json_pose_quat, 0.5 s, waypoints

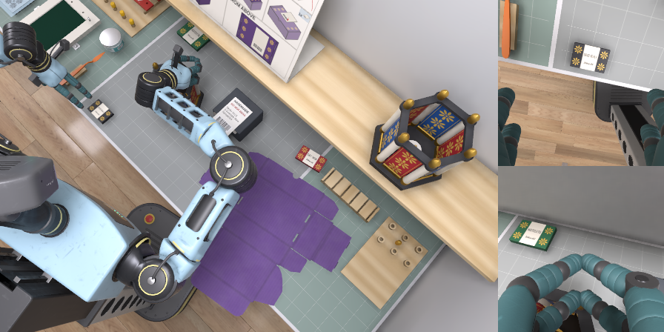R 581 63 181, 77 7 -64, 9 -100 0, 0, tips 19 -5 132, 19 7 132, -19 5 130, -19 -6 130. L 324 323 190, 0 0 -100, 0 -100 0, 112, tips 19 66 131, 19 -66 131, -19 -66 131, -19 66 131. Base. Camera 173 -390 1154, 24 15 -96, 54 -84 0
{"right": {"position": [0.581, 0.063, 0.181], "rotation": [0.019, -0.904, -0.040, -0.426], "gripper": 0.000, "thumb": [0.019, -0.005, 0.132], "index": [0.019, 0.007, 0.132], "middle": [-0.019, 0.005, 0.130], "ring": [-0.019, -0.006, 0.130]}, "left": {"position": [0.324, 0.323, 0.190], "rotation": [0.001, 1.000, 0.000, 0.000], "gripper": 0.112, "thumb": [0.019, 0.066, 0.131], "index": [0.019, -0.066, 0.131], "middle": [-0.019, -0.066, 0.131], "ring": [-0.019, 0.066, 0.131]}, "base": [0.000, 0.000, 0.000]}

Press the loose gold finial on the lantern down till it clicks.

{"right": {"position": [0.581, 0.063, 0.177], "rotation": [0.017, -0.905, -0.041, -0.422], "gripper": 0.001, "thumb": [0.019, -0.012, 0.130], "index": [0.019, 0.012, 0.131], "middle": [-0.019, 0.014, 0.130], "ring": [-0.019, -0.014, 0.130]}, "left": {"position": [0.326, 0.323, 0.189], "rotation": [0.000, 1.000, 0.000, -0.001]}}
